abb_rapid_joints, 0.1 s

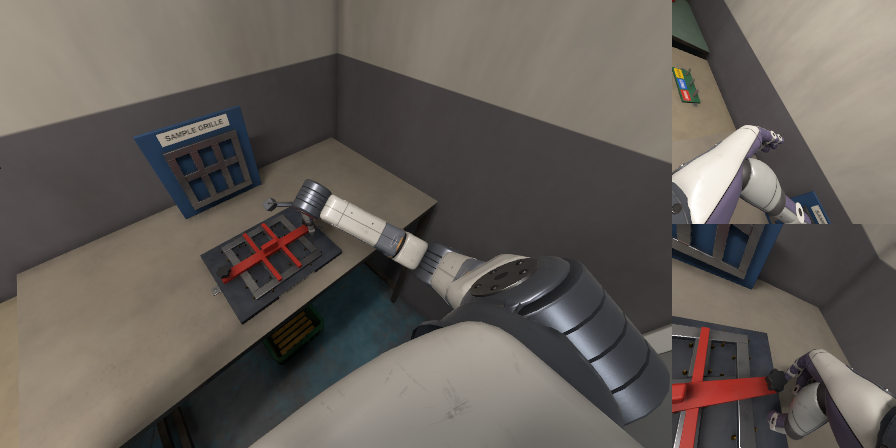R joints 25 33 -28 102 9 -90 59, 577 -300 69, 0 -1 -100, 84 -54 0, 29, tips 15 18 124, 14 81 126, 6 43 74, -10 40 65, -22 39 59. L joints 44 26 -22 135 2 -97 130, 574 182 462, 85 -51 -10, -49 -85 20, 96, tips 15 12 123, 21 -106 124, 4 -106 125, -13 -107 122, -28 -104 102. Torso joints 785. Base. Head -37 48. Camera 115 -47 645, 54 -40 -74, -60 -80 0
T_ROB_R: MoveAbsJ [25.3,33.4,-27.9,102.3,8.8,-89.7,59.1], vmax, fine, tool0;
T_ROB_R: g_MoveTo 29.5;
T_ROB_R: Set_thumb [15.1,17.8,124.4];
T_ROB_R: Set_index [14.2,81.3,125.8];
T_ROB_R: Set_middle [5.8,43.3,73.8];
T_ROB_R: Set_ring [-10.1,40.5,65.1];
T_ROB_R: Set_little [-21.5,39.1,59.2];
T_ROB_L: MoveAbsJ [44.0,25.6,-22.2,135.1,1.6,-96.9,129.6], vmax, fine, tool0;
T_ROB_L: g_MoveTo 96.0;
T_ROB_L: Set_thumb [15.0,12.0,123.1];
T_ROB_L: Set_index [21.1,-105.7,124.2];
T_ROB_L: Set_middle [4.0,-106.2,125.3];
T_ROB_L: Set_ring [-12.6,-106.9,121.5];
T_ROB_L: Set_little [-28.1,-104.4,102.2];
Set_torso [784.7];
Set_base [0.0,0.0,0.0];
Set_head [-36.7,47.9];

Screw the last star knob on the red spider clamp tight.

T_ROB_R: MoveAbsJ [23.3,33.6,-28.6,106.0,8.2,-91.0,59.7], vmax, fine, tool0;
T_ROB_R: g_MoveTo 25.6;
T_ROB_R: Set_thumb [15.8,17.3,124.5];
T_ROB_R: Set_index [15.2,73.0,124.8];
T_ROB_R: Set_middle [5.7,43.3,73.9];
T_ROB_R: Set_ring [-10.1,40.5,66.2];
T_ROB_R: Set_little [-21.3,39.3,59.4];
T_ROB_L: MoveAbsJ [43.8,25.7,-21.9,135.1,1.9,-96.7,129.6], vmax, fine, tool0;
Set_base [-0.3,0.0,0.0];
Set_head [-36.6,47.9];
